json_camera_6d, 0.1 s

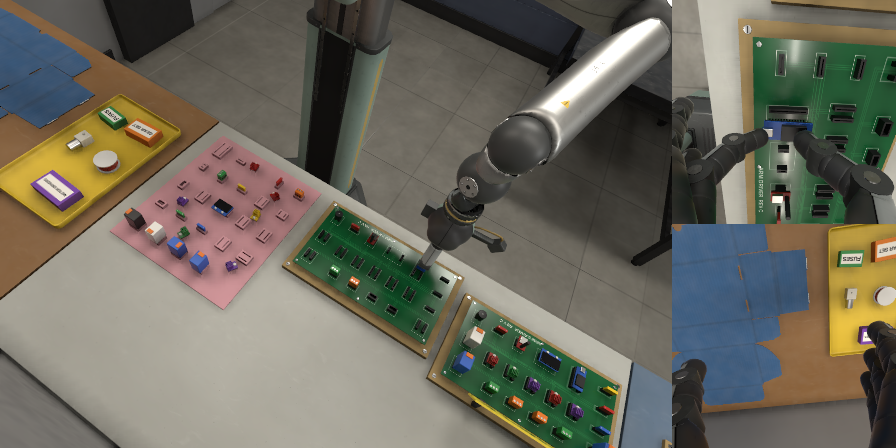R -667 -461 658, -13 53 84, 82 54 -21, 126, tips 0 -75 145, 23 74 147, 0 74 147, -23 74 147. L 181 62 770, -16 56 82, -53 65 -54, 20, tips 0 17 145, 23 -78 145, 0 -21 146, -23 -78 144. Base. Camera 728, 13 -53 -84
{"right": {"position": [-0.667, -0.461, 0.658], "rotation": [0.562, -0.656, 0.504, 0.816, 0.537, -0.212], "gripper": 0.126, "thumb": [0.000, -0.075, 0.145], "index": [0.023, 0.074, 0.147], "middle": [0.000, 0.074, 0.147], "ring": [-0.023, 0.074, 0.147]}, "left": {"position": [0.181, 0.062, 0.770], "rotation": [0.834, 0.517, -0.193, -0.530, 0.650, -0.545], "gripper": 0.020, "thumb": [0.000, 0.017, 0.145], "index": [0.023, -0.078, 0.145], "middle": [0.000, -0.021, 0.146], "ring": [-0.023, -0.078, 0.144]}, "base": [0.000, 0.000, 0.000]}

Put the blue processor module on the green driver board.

{"right": {"position": [-0.667, -0.461, 0.658], "rotation": [0.563, -0.656, 0.503, 0.816, 0.537, -0.213], "gripper": 0.126, "thumb": [0.000, -0.075, 0.145], "index": [0.023, 0.074, 0.147], "middle": [0.000, 0.074, 0.147], "ring": [-0.023, 0.074, 0.147]}, "left": {"position": [0.181, 0.070, 0.778], "rotation": [0.839, 0.507, -0.195, -0.523, 0.654, -0.547], "gripper": 0.005, "thumb": [0.000, -0.005, 0.135], "index": [0.023, -0.078, 0.145], "middle": [0.000, 0.011, 0.130], "ring": [-0.023, -0.078, 0.144]}, "base": [0.000, 0.000, 0.000]}
